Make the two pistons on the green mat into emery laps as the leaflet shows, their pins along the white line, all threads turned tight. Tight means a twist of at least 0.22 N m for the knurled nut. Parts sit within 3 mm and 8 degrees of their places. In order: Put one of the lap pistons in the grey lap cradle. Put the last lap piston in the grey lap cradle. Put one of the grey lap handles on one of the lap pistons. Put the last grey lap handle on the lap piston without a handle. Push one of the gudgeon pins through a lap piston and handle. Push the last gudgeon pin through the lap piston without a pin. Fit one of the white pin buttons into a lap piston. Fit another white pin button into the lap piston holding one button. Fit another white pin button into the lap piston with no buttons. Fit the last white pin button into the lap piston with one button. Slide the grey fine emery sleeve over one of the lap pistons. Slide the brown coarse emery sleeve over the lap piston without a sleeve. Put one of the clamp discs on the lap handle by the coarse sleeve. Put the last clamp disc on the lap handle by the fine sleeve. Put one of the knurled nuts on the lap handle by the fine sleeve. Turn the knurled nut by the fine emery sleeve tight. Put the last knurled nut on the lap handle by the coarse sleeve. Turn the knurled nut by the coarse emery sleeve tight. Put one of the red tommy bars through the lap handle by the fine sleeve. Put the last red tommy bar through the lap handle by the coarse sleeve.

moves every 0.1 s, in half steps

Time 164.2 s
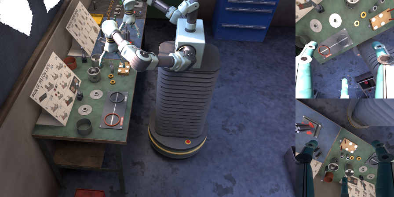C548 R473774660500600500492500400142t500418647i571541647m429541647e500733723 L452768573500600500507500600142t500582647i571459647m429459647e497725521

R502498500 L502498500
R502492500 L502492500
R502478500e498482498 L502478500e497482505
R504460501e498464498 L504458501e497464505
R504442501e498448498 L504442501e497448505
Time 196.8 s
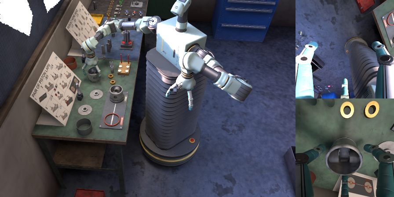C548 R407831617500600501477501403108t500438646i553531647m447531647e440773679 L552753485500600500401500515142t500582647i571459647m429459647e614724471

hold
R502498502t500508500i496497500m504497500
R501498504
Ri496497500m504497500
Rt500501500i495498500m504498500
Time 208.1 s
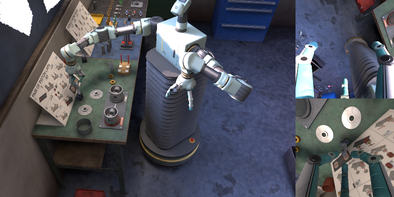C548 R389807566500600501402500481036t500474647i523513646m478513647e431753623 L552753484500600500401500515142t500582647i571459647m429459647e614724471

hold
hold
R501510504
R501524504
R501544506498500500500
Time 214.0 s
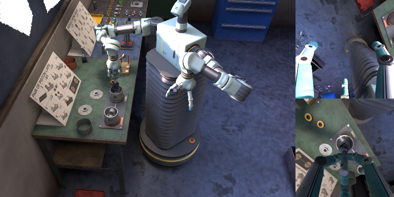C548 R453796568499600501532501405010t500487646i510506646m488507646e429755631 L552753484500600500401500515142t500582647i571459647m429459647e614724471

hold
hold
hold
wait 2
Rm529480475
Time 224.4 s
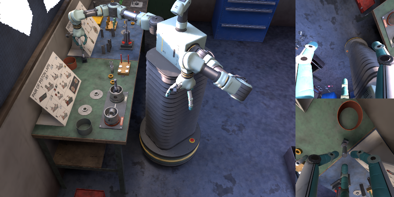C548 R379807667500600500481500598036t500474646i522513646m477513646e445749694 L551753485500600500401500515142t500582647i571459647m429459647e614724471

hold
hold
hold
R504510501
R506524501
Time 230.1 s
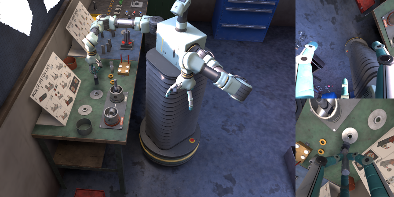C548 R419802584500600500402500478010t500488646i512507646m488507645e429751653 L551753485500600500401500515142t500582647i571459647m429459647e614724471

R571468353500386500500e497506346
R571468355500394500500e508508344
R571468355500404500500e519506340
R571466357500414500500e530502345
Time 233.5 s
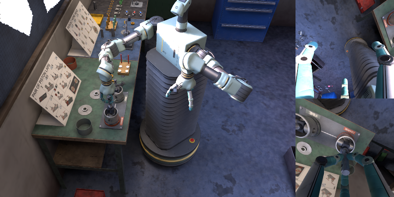C548 R449801519501600500481500402010t500488646i512507646m488507645e447758588 L552753484500600500401500515142t500582647i571459647m429459647e614723471

hold
hold
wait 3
R504494503498502498500
R504494501
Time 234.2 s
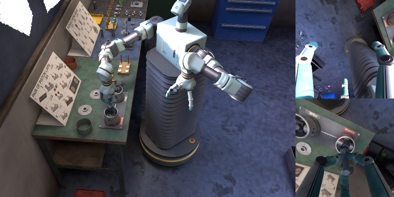C548 R449801519502600500480500402010t500488646i512507646m488507645e447758588 L552753484500600500401500515142t500582647i571459647m429459647e614724471

hold
hold
hold
hold
hold
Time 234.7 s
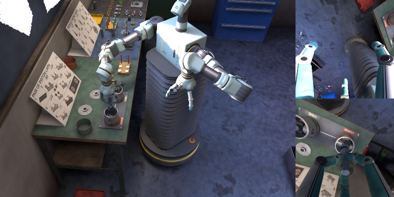C548 R449801519502600500480500402010t500488646i512507646m488507645e447759588 L552753484500600500401500515142t500582647i571459647m429459647e614724471

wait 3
R501496504500500502500
R501500504
R501506504
R499508504t501523486i469483474m529484477
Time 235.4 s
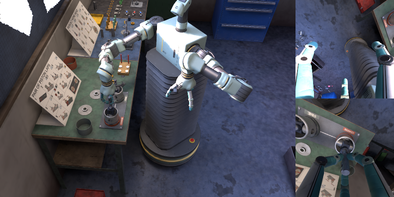C548 R449802519501600500480500402010t500488646i512507646m488507645e447759588 L552753484500600500401500515142t500582647i571459647m429459647e614723471

R499508504
R501506504
hold
R502500502
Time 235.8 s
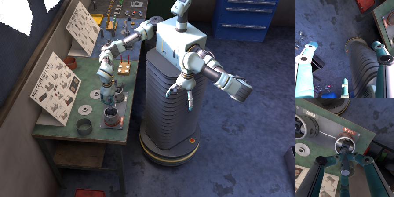C548 R449804519501600500480500402010t500488646i512507646m488507645e447761588 L552753484500600500401500515142t500582647i571459647m429459647e614723471

hold
hold
R501494504
hold
hold
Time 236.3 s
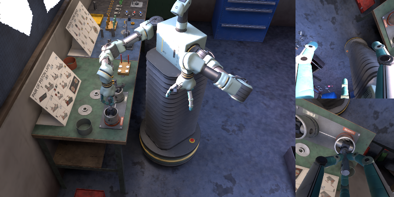C548 R449804519501600500480500402010t500488646i512507646m488507645e447761588 L552753484500600500401500515142t500582647i571459647m429459647e614723471

hold
R501498504
R502504502
R502514502
R502524502
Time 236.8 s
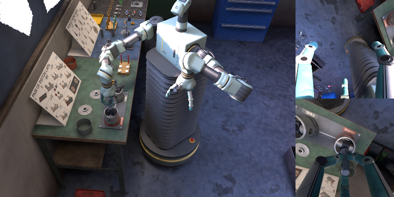C548 R449805519501600500480500402010t500488646i512507646m488507645e448762588 L552753484500600500401500515142t500582647i571459647m429459647e614723471

R501528504
R501528504
R501522504
R501514504
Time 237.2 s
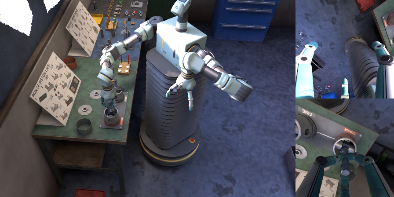C548 R449811519501600500480500402010t500488646i512507646m488507645e448766588 L552753484500600500401500515142t500582647i571459647m429459647e614724471

hold
hold
R502496502
hold
hold
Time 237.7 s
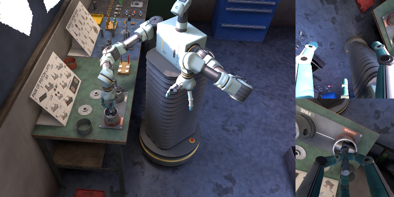C548 R449813518501600500480500402010t500488646i512507646m488507645e449767588 L552753484500600500401500515142t500582647i571459647m429459647e614723471

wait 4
R502496502
hold
hold
R502498502t501515491i477488483m521489486
Rt501499501i490495495m508497497
Rt500466508i519512506m478513507
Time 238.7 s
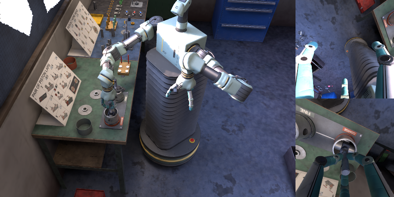C548 R449813518501600500480500402013t500485647i512506646m487507646e449767588 L552753484500600500401500515142t500582647i571459647m429459647e614723471

R501498504t500442504i545527504m452528505
Rt500441498i548528503m445532500
Rt500465494
Rt500484495i523513494m481511494
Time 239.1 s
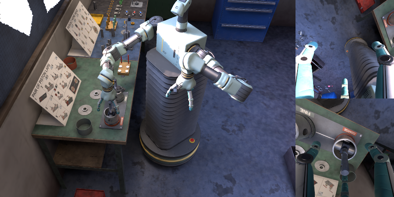C548 R449813518501600500480500402132t500422648i559534651m434539649e449767588 L552753484500600500401500515142t500582647i571459647m429459647e614723471

hold
hold
Rt500498499
hold
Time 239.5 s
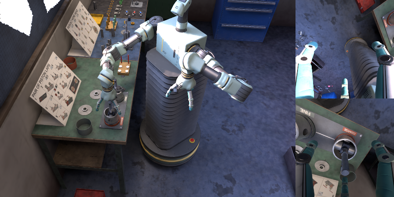C548 R449813518501600500480500402142t500418646i570541647m430541647e449767588 L552753484500600500401500515142t500582647i571459647m429459647e614723471

R502490502t500512500i493496500m507496500
R502478502t500514501i490494500m510494500
R501460504t500512500i491494500m509494500
R501442504t500507499i491495499m508495499
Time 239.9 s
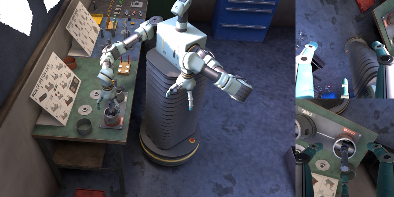C548 R449809518501600500480500402121t500432647i560534647m440535647e448765588 L552753484500600500401500515142t500582647i571459647m429459647e614723471

R502426509t500505499i491495499m509495499
R507414516t500504500i490495500m509495500
R516406530t500505500i489494500m510494500e481434514
R527398548t500507500i489494500m510494500e473428529
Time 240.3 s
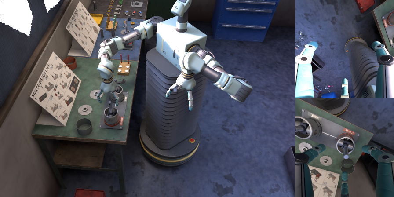C548 R450796521501600499480499402098t500439646i547528647m452528647e446755589 L552753484500600500401500515142t500582647i571459647m429459647e614724471

R534398562t500508500i490494500m510494500
R539398569t500508500i490494496m510494498
R536414563t500508500i490494492m510494493
R528434551t500508500i489493488m510494490
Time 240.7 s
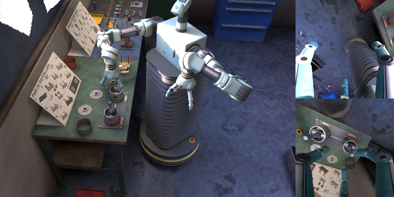C548 R456780531501600499480499402070t500449646i533520641m465520642e441742597 L552753485500600500401500515142t500582647i571459647m429459647e614724471

R520458533t500510498i496497494m510494488
R510476519t500512493i496498494m504498494
Rt500512490i497498497m503498496
Rt500511490i499500499m500500499
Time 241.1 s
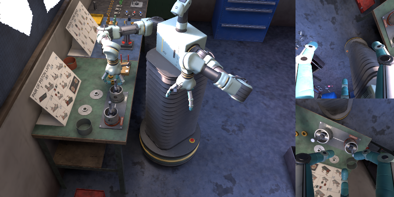C548 R458776534501600499480500402050t500464638i528516633m472516633e440736600 L552753484500600500401500515142t500582647i571459647m429459647e614724471

Rt500509498i493496497m508496496
Rt500497503i499500499m501500500
Rt500499499
Rt500502496i498499499m501499500
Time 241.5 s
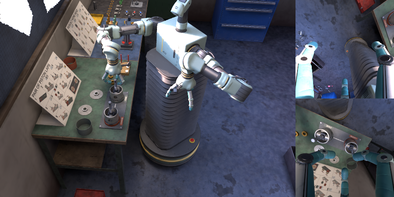C548 R458776534501600500480500402046t500467636i526515632m474515633e440736600 L552753484500600500401500515142t500582647i571459647m429459647e614724471

Rt500500497i501500500m498501500 B503505504
Rt500501497 B509514512
Ri502501501 B516524520
B521533527
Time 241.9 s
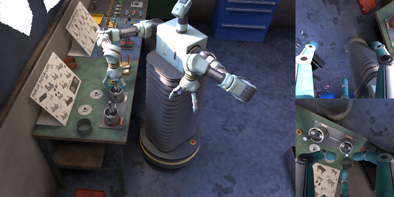C548 R461776522502600499484499401046t500469633i526515632m473516632e440736589 L557752477500600499401500511142t500582647i571459647m429459647e618724466

B526541533
B530548539
B532553543
B533555545
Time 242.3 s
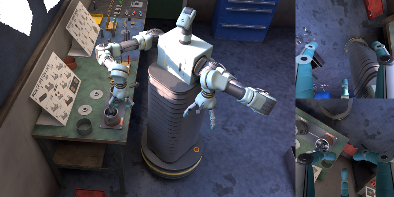C548 R472777490502600500494500400046t500469632i526515633m473516632e445736552 L572753454500600500400500500142t500582647i571459647m429459647e636724450

B534556546
B534555546
B532552543
B529547539
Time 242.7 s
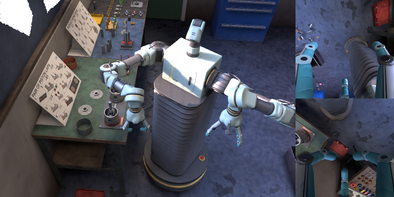C548 R491777451501600500508500400046t500469632i526515633m473516632e455736510 L595753430500600500401500487142t500582647i571459647m429459647e658724434

B525541533
B520533527
B515523519
R496496509 B509513511
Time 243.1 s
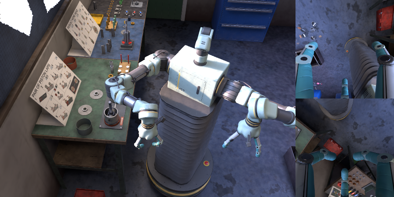C548 R507776428501600500516500401046t500469632i527515633m473516632e464736485 L612753415500600500402500478142t500582647i571459647m429459647e673723426

hold
hold
hold
hold
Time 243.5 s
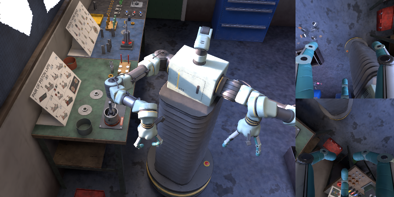C548 R506776428502600500517499401046t500469632i527515633m473516632e465736483 L611753417500600500402500478142t500582647i571459647m429459647e674723425

hold
hold
hold
hold
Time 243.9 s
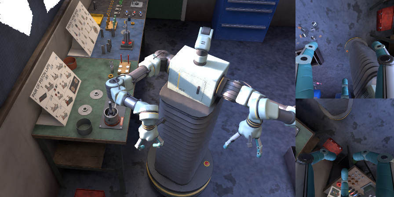C548 R507777427501600500517500401046t500469632i527515633m473516632e466736482 L612753415500600500402500478142t500582647i571459647m429459647e675724425

hold
hold
hold
hold
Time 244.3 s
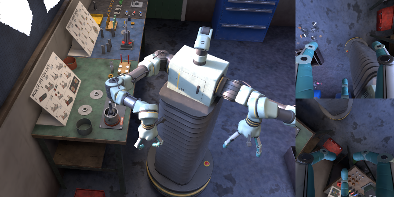C548 R506776428502600500517500401046t500469632i527515633m473516632e466736483 L612753416500600500402500478142t500582647i571459647m429459647e675724425

R490488520
R477478544
R454482582
R435492615e420498588
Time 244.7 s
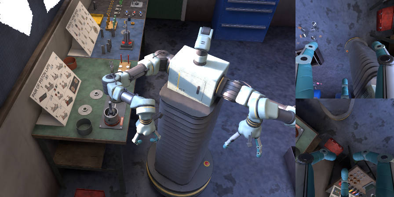C548 R502774435501600500517500401046t500469632i526515633m473516632e461734487 L612753415500600500402500478142t500582647i571459647m429459647e675724425

R424508637e407514611
R421518645e408520626
R420524647e417528632
R420526647
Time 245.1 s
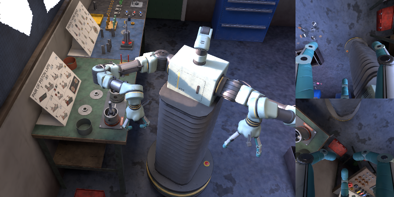C548 R489777458501600499517499401046t500469632i526515633m473516632e446736507 L612753416500600500402500478142t500582647i571459647m429459647e675724425

R420526647
R420526647
R422526649e460530665
R424526650e473534670
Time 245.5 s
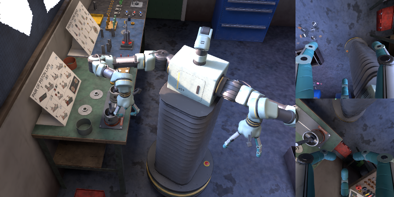C548 R476782482501600499517499401046t500469632i526515633m473516632e436741534 L612753416500600500402500478142t500582647i571459647m429459647e675724425

R428526650504502499500e486532675
R430526651505502497500e503524680
R432526651509506496500e516520679
R436526652514508493500
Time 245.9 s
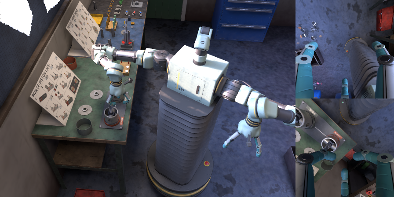C548 R464787507503600502515501401046t500469632i526515633m473516632e435746564 L612753416500600500402500478142t500582647i571459647m429459647e675724425

R440526653520512490500
R442526653523514486500
R445526654530518486500
R449524649534520485500
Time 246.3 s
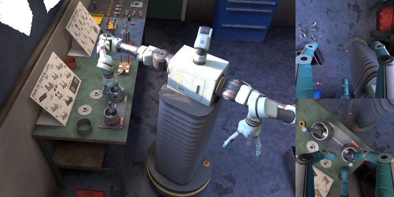C548 R454791532512598515507514401046t500469632i526515633m473516632e443746590 L612753416500600500402500478142t500582647i571459647m429459647e675724425

R460520622531518486500
R472516594527514487500
R479512571524512491500
R483510562522512492500
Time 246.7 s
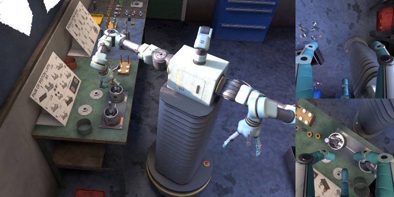C548 R449794548521594528500529404046t500469632i526515633m473516632e448745601 L611753416500600500402500478142t500582647i571459647m429459647e674724425

R483510560522512492500
R484512568526512491500
R481514582533516490500
R478514587535516489500
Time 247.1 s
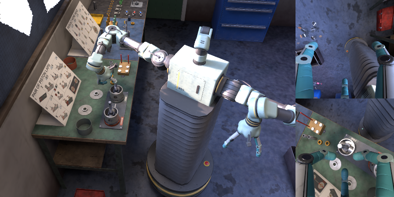C548 R447796558527588539496541409046t500469632i526515633m473516632e451740603 L612753416500600500402500478142t500582647i571459647m429459647e674724425

R482512578533514490500e504458499
R485510560526510493500e501470496
Re499482496
R499502516
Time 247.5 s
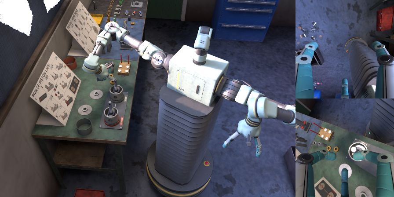C548 R444798570535579550492556417046t500469632i526515633m473516632e451734603 L611753416500600500402500478142t500582647i571459647m429459647e674724425

R501498506502502500500
hold
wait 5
R504498501
hold
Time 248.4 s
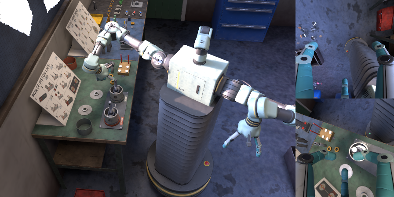C548 R444798570535579550491556418046t500469632i526515633m473516632e451734603 L612753416500600500402500478142t500582647i571459647m429459647e675724425

R504500501
hold
hold
hold
R501490516502500500500
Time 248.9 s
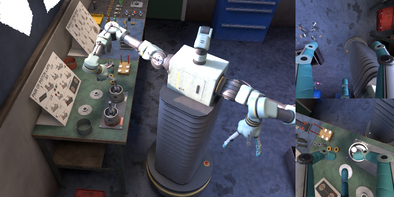C548 R444798570535579550491556418046t500469632i526515633m473516632e451734603 L611753416500600500402500478142t500582647i571459647m429459647e675724425

R497486536504502499500e511472506
R489496571511504498500e518454510
R483514601517508495500e519450508
R479532622528510494500e507462495
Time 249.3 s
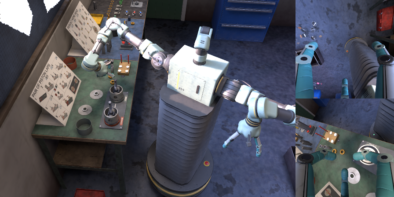C548 R443798579537576553490560421046t500469632i526515633m473516632e454728605 L612753416500600500402500478142t500582647i571459647m429459647e675724425

R475544632539514492500e493488486
R474550634549516492500e478520477
R474554634557518491500e469552473
R475560632561516492500
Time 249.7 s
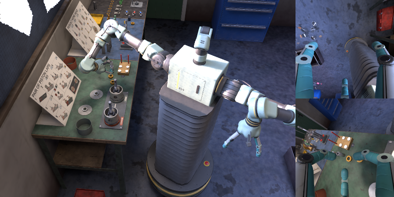C548 R438807604548556568487581443046t500469632i527515633m473516632e452729602 L611753416500600500402500478142t500582647i571459647m429459647e674724425

R475568630563514493500
R479582620558510494500
R484596607550508496500
R489606582539504498500
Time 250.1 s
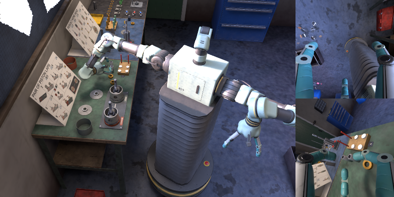C548 R434820623555530578488595472046t500469632i527515633m473516632e447748598 L611753416500600500402500478142t500582647i571459647m429459647e674724425

R494606558529502498500
R498590530518500500500
R501566515510498500500
R502538502504498501500
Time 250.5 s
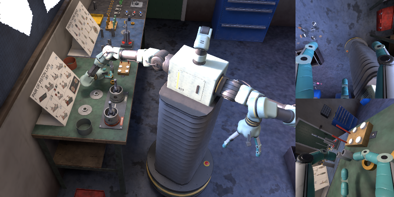C548 R433834629556521580489598483046t500469632i527515633m473516632e447769594 L611753416500600500402500478142t500582647i571459647m429459647e674724425

hold
hold
hold
hold
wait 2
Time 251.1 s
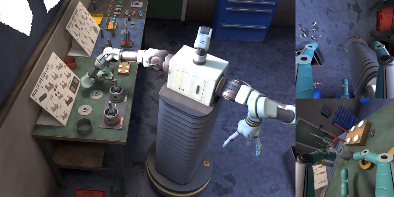C548 R433835629555521581488598483046t500469632i527515633m473516632e448771593 L611753416500600500402500478142t500582647i571459647m429459647e674724425

R510502512
R519504526
R528508541
R533508546
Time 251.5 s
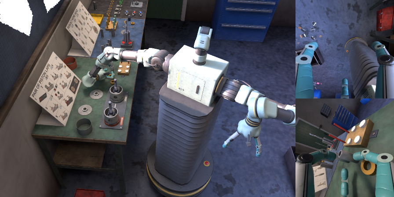C548 R436836633555521581488598483046t500469632i527515633m473516632e448771594 L611753416500600500402500478142t500582647i571459647m429459647e674724425

R530508541
R522506531
R512502519
hold
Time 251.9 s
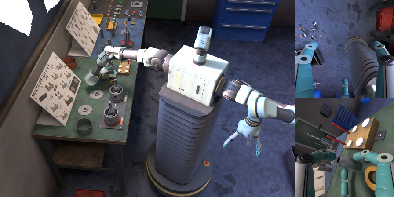C548 R439838638555521581488598483046t500469632i527515633m473516632e449769596 L611753416500600500402500478142t500582647i571459647m429459647e674724425

hold
hold
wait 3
Rt500507500i493496500m507496500
Rt500511500i490494500m510494500
